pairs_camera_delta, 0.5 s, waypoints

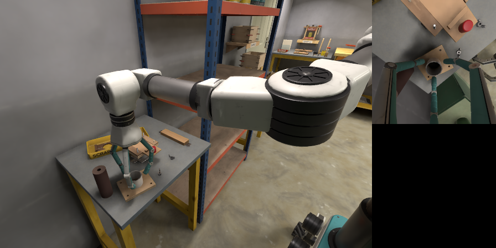R -164 167 566, -1 86 51, 92 21 -34, 59, tips 0 -36 199, 31 18 199, -31 18 200. Base. Camera 476, 0 -86 -51

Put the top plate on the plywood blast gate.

position x=-1 y=+4 z=+3 rotation rx=-0.1 ry=+0.0 rz=+0.1 grip=-8 thumb thumb_x=+0 thumb_y=+5 thumb_z=+0 index index_x=-4 index_y=-2 index_z=+0 middle middle_x=+4 middle_y=-3 middle_z=+0 | base forward=+0 left=+0 turn_left=+0.0
